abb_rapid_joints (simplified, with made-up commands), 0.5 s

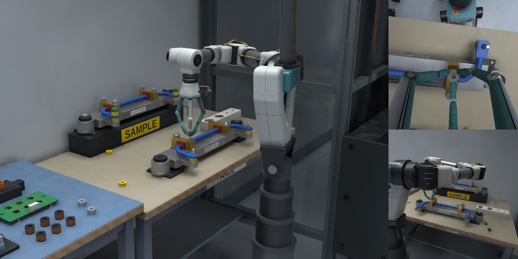R joints 89 44 -82 120 -90 96 -160, 389 -101 959, 0 0 -100, 57 82 0, 18, tips 0 -15 199, 13 8 199, -14 8 199. Torso joints 341. Base. Camera -466 1726 1648, 40 -86 -32, -91 -42 0
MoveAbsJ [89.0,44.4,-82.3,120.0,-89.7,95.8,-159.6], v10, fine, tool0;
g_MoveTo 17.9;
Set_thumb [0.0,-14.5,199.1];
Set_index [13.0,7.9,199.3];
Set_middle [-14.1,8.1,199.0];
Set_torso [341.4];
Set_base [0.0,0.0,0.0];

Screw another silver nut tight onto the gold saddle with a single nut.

MoveAbsJ [87.4,44.4,-83.1,119.9,-91.8,94.9,-167.5], v40, fine, tool0;
g_MoveTo 2.8;
Set_thumb [0.0,-1.0,194.8];
Set_index [-6.1,-4.0,191.3];
Set_middle [4.2,-2.7,191.9];
